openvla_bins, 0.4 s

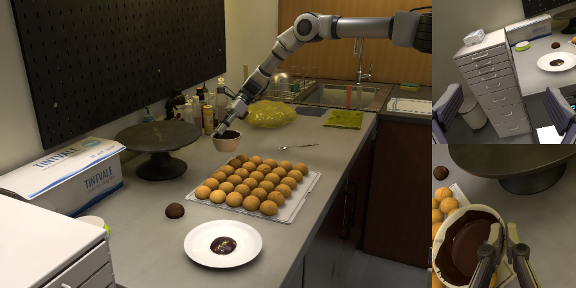R 14 -49 1471, -58 78 -23, -42 -5 91, 5. L 281 162 527, -87 -6 49, 49 -2 87, 96. Camera 628, -4 -93 -38

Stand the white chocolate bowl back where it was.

123 107 179 130 177 148 1 128 128 128 128 128 128 255
